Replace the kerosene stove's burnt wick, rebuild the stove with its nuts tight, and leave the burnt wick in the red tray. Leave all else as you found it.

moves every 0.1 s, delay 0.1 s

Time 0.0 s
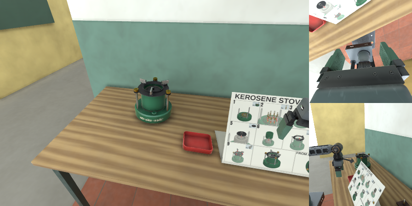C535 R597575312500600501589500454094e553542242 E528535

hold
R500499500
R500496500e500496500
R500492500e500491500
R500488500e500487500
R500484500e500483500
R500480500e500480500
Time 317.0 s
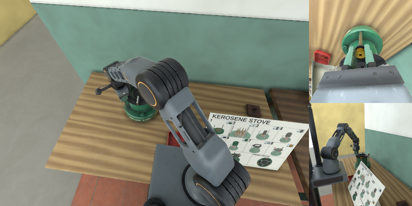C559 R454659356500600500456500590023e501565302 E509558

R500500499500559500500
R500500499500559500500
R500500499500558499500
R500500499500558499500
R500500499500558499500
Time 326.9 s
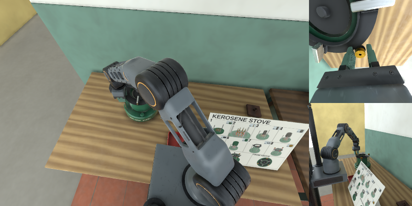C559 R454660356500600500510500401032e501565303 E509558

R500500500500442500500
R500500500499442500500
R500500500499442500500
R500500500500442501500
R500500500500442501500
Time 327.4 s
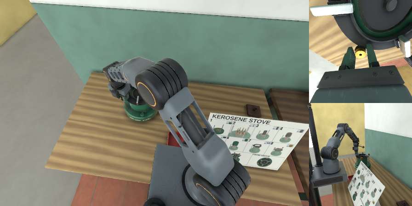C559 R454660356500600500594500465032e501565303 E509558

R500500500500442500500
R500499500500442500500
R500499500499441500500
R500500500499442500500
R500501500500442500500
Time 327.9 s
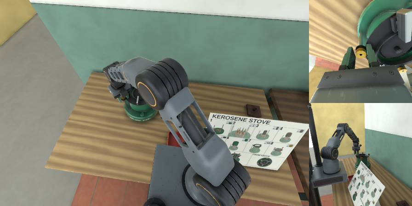C559 R454659356500600500573500569032e501565303 E509558

R500500500500442500500
R501499500500442500500
R501500500500442500500
R500500500500441500500
R500500500499442500500
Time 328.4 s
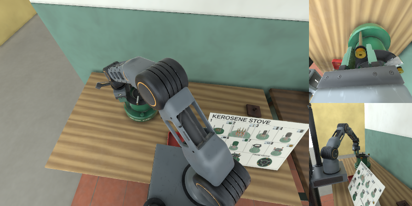C559 R454660356500600500471500596032e501565303 E509558

R500500500499442500500
R500500500500442501500
R500500500500442501500
R500500500500446500500
R500500500500454500500
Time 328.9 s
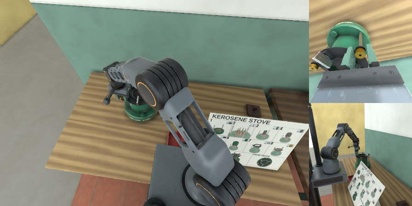C559 R454660356500600500401500516032e501565303 E509558

R500500499500468500468
R501499500500485500500
hold
R500500500
hold
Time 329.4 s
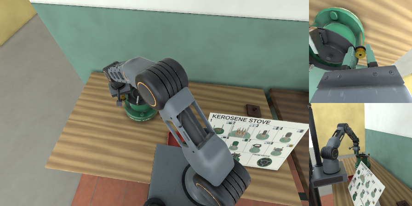C559 R454660356500600500406500467024e501565303 E509558

hold
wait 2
R500500500500517500500
R500500500500535500500
R500500500500547500500
R500500500500554500500
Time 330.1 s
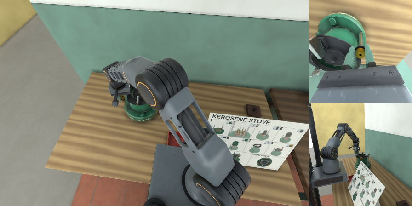C559 R454660356500600500400500493023e501565303 E509558

R500500500500557500500
R500500500501558500500
R500500500501559499500
R500500500500559499500
R500500499500558500500
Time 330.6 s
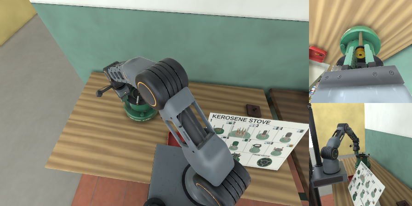C559 R454660356500600500447500585023e501565303 E509558

R500500499500558500500
R500500499500558499500
R500500499500558499500
R500500499500558500500
R500500499500559500500
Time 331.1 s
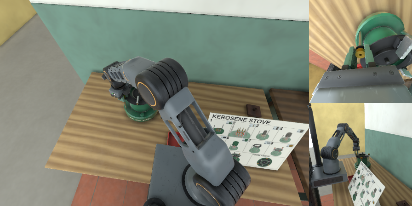C559 R454660356500600500552500586023e501565303 E509558

R500500499500558499500
R500500499500558499500
R500500499501558499500
R500500499501558499500
R500500499500558499500
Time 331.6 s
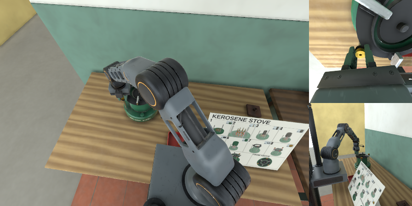C559 R454660356499600500600501491023e501565303 E509558

R500500499500559499500
R500500499500558499500
R500500499500558499500
R500500499500558499500
R500500499500557499500
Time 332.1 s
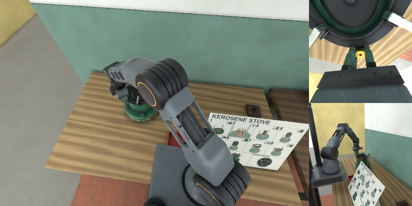C559 R454660356500600500526500403023e501565303 E509558

R499500499500551499500
R499500499500541500510
R499500499500523500509
hold
hold
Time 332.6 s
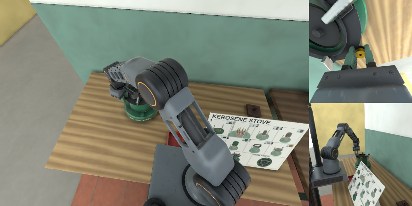C559 R454660356500600500457500410023e501565303 E509558

R500500500
R501500501500500500500
hold
hold
hold
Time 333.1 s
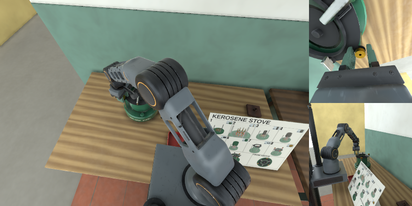C559 R454660356500600500456500410032e501565303 E509558

R500500500500483500500
R500500500500465500500
R500500500500453500500
R500500500500446500500
R500500500500443500500
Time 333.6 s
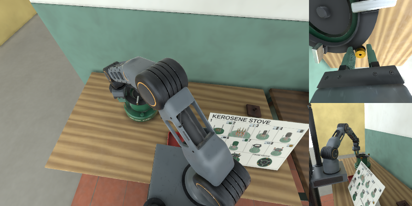C559 R454660356500600500510500401032e501566303 E509558

R500500499499442500500
R500500500499441500500
R500500500500441500500
R501500500500442500500
R501499500499442500500
